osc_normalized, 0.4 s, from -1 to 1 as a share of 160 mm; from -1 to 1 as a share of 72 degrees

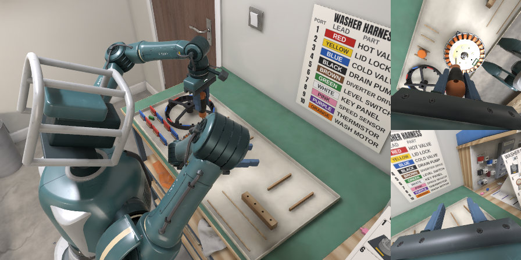R 436 -128 235, 88 -40 -25, -41 -91 0, 52. L 453 146 244, 1 -1 -100, -96 -28 -1, 33. Base. Camera 19 -561 878, 36 65 -67, 83 -55 -7

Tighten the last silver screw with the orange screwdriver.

[0.000, 0.000, 0.000, 0.000, 0.000, 0.000, 0.05, -0.032, -0.030, 0.274, -0.001, 0.001, 0.212, 1.00, 0.000, 0.000, 0.000]
